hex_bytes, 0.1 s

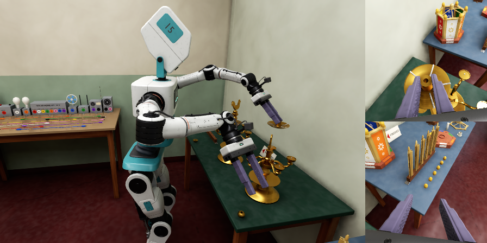R 263 446 588, 39 71 -58, -83 0 -56, 59. L 487 345 989, 53 71 -47, -65 -1 -76, 23. Base. Camera 741, 1 34 94, 100 -2 0

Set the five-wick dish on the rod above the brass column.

8008008008008008008AA7FA83D7FE800800800FFF800800800
